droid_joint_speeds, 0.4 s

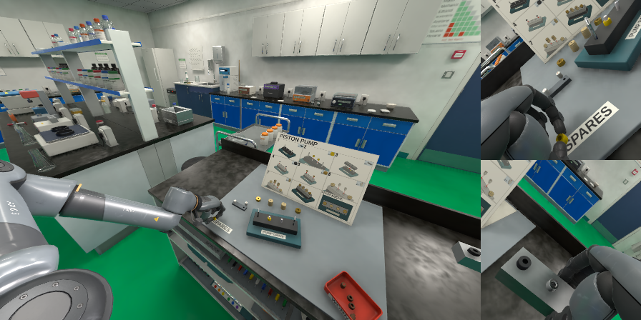R joints 44 122 -48 112 -84 48 -151, 491 -412 225, -2 -5 -100, 98 -20 -1, 35, tips 16 21 124, 26 72 125, 6 73 125, -15 73 121. L joints 67 101 -108 126 16 -17 76, 496 312 29, 6 -1 -100, -95 31 -6, 1, tips 17 -32 107, 25 -56 109, 6 -44 70, -13 -40 62. Torso joints 606. Base. Camera 134 36 583, 78 34 -52, 40 -92 0

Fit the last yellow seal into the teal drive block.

[0.00, -0.01, 0.01, -0.01, -0.01, 0.01, 0.01, 0.79, 0.000, 0.000, 0.000, 0.000, 0.000, 0.000, 0.000, 0.000, 0.000, 0.000, 0.000, 0.000, 0.83, -0.01, -0.21, 0.38, 0.95, -0.50, -0.51, 1.00, 0.000, 0.000, 0.000, 0.000, 0.002, -0.002, 0.000, 0.000, -0.008, 0.000, -0.001, -0.007, 0.000, 0.000, 0.000, 0.000]
